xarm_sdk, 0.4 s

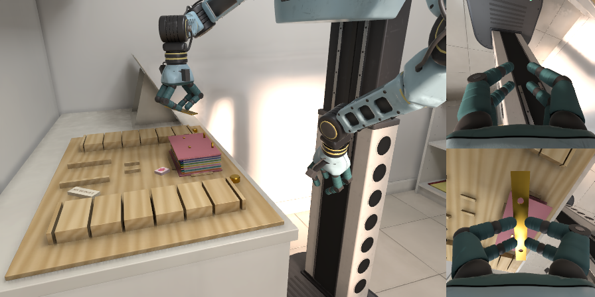R 382 -188 935, -1 1 -100, -98 -19 0, 10, tips 19 -13 109, 19 13 109, -19 13 109, -19 -13 109. L 74 86 760, -31 -35 -88, 22 -93 29, 19, tips 19 18 131, 19 -18 131, -19 -18 131, -19 18 131. Base. Camera 666 633 1140, -43 -84 -34, -89 46 -2
right.set_servo_cartesian([381.8, -188.0, 935.4, 179.8, 0.3, -79.1])
right.set_gripper_position(73)
right.move_thumb(18.7, -12.6, 108.9)
right.move_index(18.6, 13.1, 108.8)
right.move_middle(-18.6, 13.1, 108.5)
right.move_ring(-18.6, -12.7, 108.6)
left.set_servo_cartesian([73.8, 85.9, 760.0, 161.8, 21.5, 6.5])
left.set_gripper_position(148)
left.move_thumb(18.6, 17.6, 130.7)
left.move_index(18.6, -18.1, 130.8)
left.move_middle(-18.6, -18.1, 130.9)
left.move_ring(-18.6, 18.1, 131.1)
base.move(0.0, 0.0, 0.0)

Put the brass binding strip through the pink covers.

right.set_servo_cartesian([356.5, -135.4, 890.4, 180.0, -0.1, -94.6])
right.set_gripper_position(0)
right.move_thumb(18.7, -10.2, 107.3)
right.move_index(18.6, 9.2, 106.7)
right.move_middle(-18.6, 9.5, 106.6)
right.move_ring(-18.6, -10.7, 107.4)
left.set_servo_cartesian([73.9, 85.8, 760.2, 161.8, 21.5, 6.5])
left.set_gripper_position(151)
left.move_thumb(18.6, 17.8, 130.5)
left.move_index(18.6, -18.4, 130.4)
left.move_middle(-18.6, -18.4, 130.4)
left.move_ring(-18.6, 18.1, 130.4)
